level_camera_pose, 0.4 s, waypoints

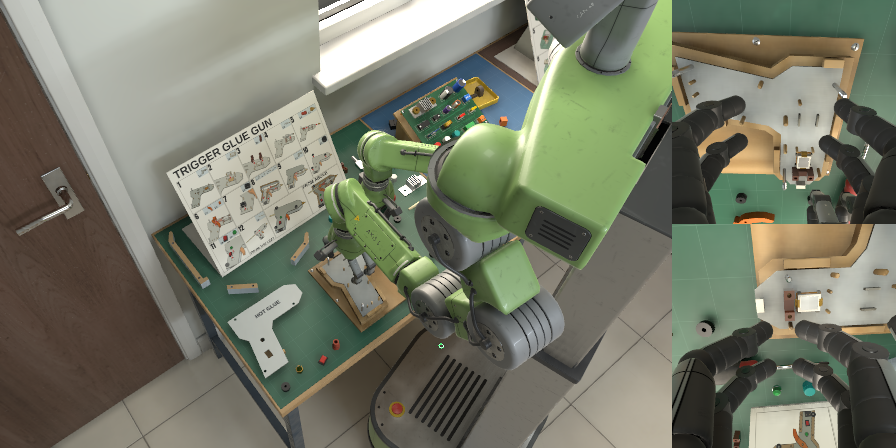R 82 1188 860, -3 100 -3, -80 -4 -60, 17, tips 18 -16 147, 18 17 147, -18 15 146, -18 -15 146. L 27 1190 741, 4 100 3, -62 0 79, 73, tips 18 49 146, 18 -40 147, -18 -41 147, -18 41 147. Base. Camera 2009, 0 81 58, 100 0 0
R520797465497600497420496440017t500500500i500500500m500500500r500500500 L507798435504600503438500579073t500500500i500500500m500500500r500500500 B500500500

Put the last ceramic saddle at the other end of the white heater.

R528795479497600496419495442020t500499500i500501500m500503500r500497500 L507797435504600503438500579040t500483500i500519500m500519500r500481500
